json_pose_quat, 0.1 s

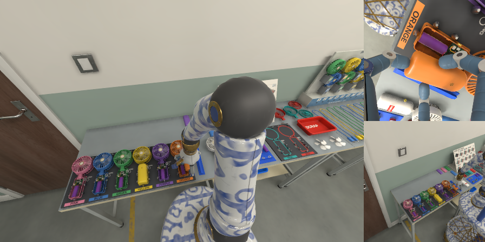R 339 31 58, 1 -1 -100, 100 0 1, 48, tips 0 -31 134, 28 15 133, -28 16 133. Base. Camera 19 134 730, 68 -14 -72, -20 -98 0
{"arm": {"position": [0.339, 0.031, 0.058], "rotation": [0.005, 0.706, 0.708, 0.001], "gripper": 0.048, "thumb": [0.000, -0.031, 0.134], "index": [0.028, 0.015, 0.133], "middle": [-0.028, 0.016, 0.133]}, "base": [0.000, 0.000, 0.000]}

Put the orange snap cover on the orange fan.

{"arm": {"position": [0.338, 0.056, 0.047], "rotation": [0.003, 0.709, 0.705, 0.005], "gripper": 0.033, "thumb": [0.000, -0.031, 0.135], "index": [0.023, 0.014, 0.132], "middle": [-0.023, 0.015, 0.132]}}
